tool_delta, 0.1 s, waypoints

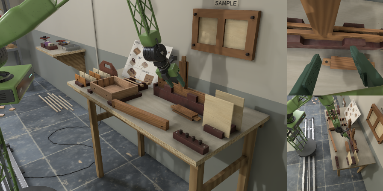R 169 468 1234, 51 81 27, 75 -28 -60, 62. Base. Camera 609, -1 39 92, 100 3 0

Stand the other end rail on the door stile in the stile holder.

R492517499499491483500 B500500500
